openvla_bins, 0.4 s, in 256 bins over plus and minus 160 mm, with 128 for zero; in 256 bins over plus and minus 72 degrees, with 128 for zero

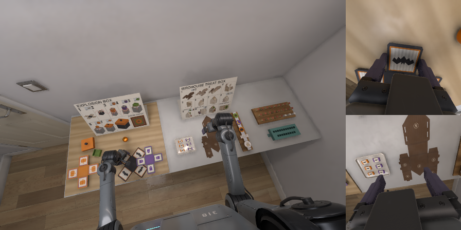R 247 100 805, 0 36 93, 98 -19 7, 94. L -359 314 914, 0 35 94, 57 -77 29, 75. Base. Camera 988, 0 -36 -93

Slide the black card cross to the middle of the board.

128 128 128 128 128 128 255 100 165 113 128 117 99 193 128 128 128
